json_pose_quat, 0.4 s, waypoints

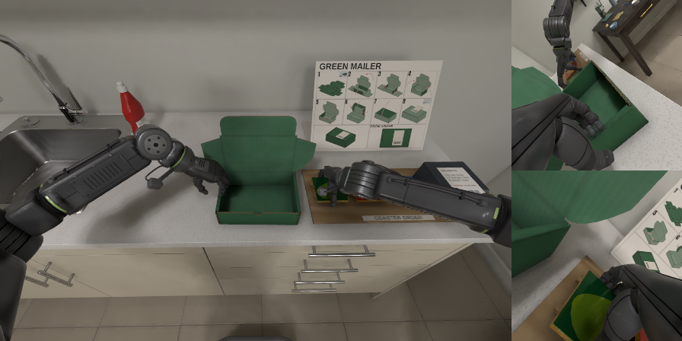R 522 -215 929, 5 1 -100, 100 4 6, 81, tips 4 -14 101, 18 91 101, 3 91 101, -12 91 99, -24 98 78. L 474 114 986, 6 -2 -100, -2 100 -2, 28, tips 12 -19 105, 18 -60 105, 3 -59 104, -10 -60 102, -23 -62 92. Base. Head 0 48. Camera 128 -2 1449, 67 0 -74, 0 -100 0
{"right": {"position": [0.522, -0.215, 0.929], "rotation": [0.018, 0.693, 0.720, 0.021], "gripper": 0.081, "thumb": [0.004, -0.014, 0.101], "index": [0.018, 0.091, 0.101], "middle": [0.003, 0.091, 0.101], "ring": [-0.012, 0.091, 0.099], "little": [-0.024, 0.098, 0.078]}, "left": {"position": [0.474, 0.114, 0.986], "rotation": [0.032, -0.008, 0.999, -0.010], "gripper": 0.028, "thumb": [0.012, -0.019, 0.105], "index": [0.018, -0.060, 0.105], "middle": [0.003, -0.059, 0.104], "ring": [-0.010, -0.060, 0.102], "little": [-0.023, -0.062, 0.092]}, "base": [0.000, 0.000, 0.000], "head": [0.000, 0.832]}

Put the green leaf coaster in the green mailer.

{"right": {"position": [0.523, -0.215, 0.928], "rotation": [0.018, 0.693, 0.720, 0.020], "gripper": 0.074, "thumb": [-0.006, -0.007, 0.101], "index": [0.019, 0.080, 0.104], "middle": [0.002, 0.084, 0.104], "ring": [-0.012, 0.080, 0.101], "little": [-0.024, 0.099, 0.077]}, "left": {"position": [0.475, 0.117, 0.972], "rotation": [0.025, -0.009, 1.000, 0.002], "gripper": 0.033, "index": [0.019, -0.062, 0.105], "middle": [0.002, -0.066, 0.110]}}
